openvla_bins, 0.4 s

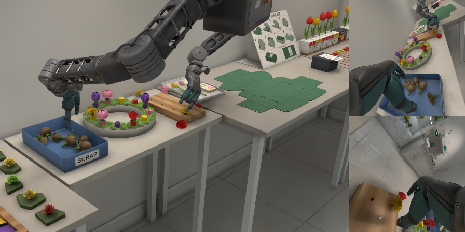R 44 -48 1962, -51 83 22, 32 42 -85, 45, tips 15 6 124, 15 88 126, 6 43 74, -10 40 66. L -352 2 1604, -4 90 43, -13 42 -90, 48, tips 15 -4 124, 15 -89 125, 6 -44 74, -10 -41 66. Base. Camera 866, 4 -90 -43

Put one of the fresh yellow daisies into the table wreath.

129 140 136 128 128 128 105 128 132 128 128 125 128 128 128 128 128 128 128 128 128 128 128 128 128 126 128 128 128 128 128 128 128 128 128 128 128 128 128 128 128
